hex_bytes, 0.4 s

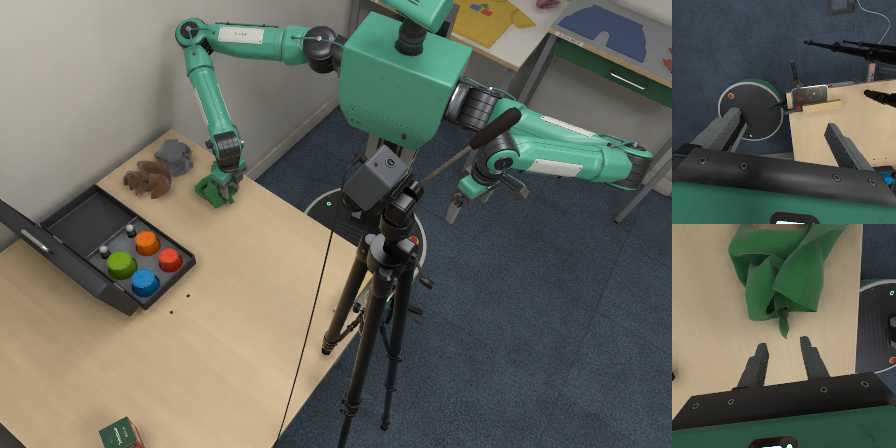R -203 1339 1068, 0 100 1, 58 0 82, 41. L 430 977 773, 0 100 1, -80 0 -61, 110. Base. Camera 1418, 9 81 58, 99 -11 0

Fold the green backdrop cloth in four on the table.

7FD80A82F800800800A0A800800800800800800000800800800
